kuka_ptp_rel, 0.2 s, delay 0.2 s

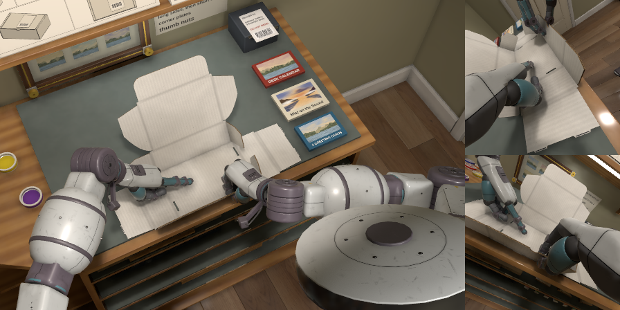R joints 60 39 -62 133 6 -89 71, 578 -33 872, 20 8 -98, 98 1 20, 0, tips 22 49 152, 30 66 154, 6 67 155. L joints 74 46 -58 95 86 -72 -50, 686 175 820, -1 11 -99, -5 99 11, 0, tips 37 -102 107, 38 -182 114, 7 -50 80. Torso joints 462. Base. Camera -50 345 2261, 45 -26 -85, -46 -89 3

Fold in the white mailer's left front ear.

R: PTP_REL {A1 0.75, A2 -0.67, A3 1.24, A4 -1.83, A5 4.19, A6 -0.79, A7 -1.00}
R: GRIP(0.1)
L: PTP_REL {A1 0.56, A2 0.39, A3 0.42, A4 0.77, A5 0.42, A6 -0.81, A7 0.56}
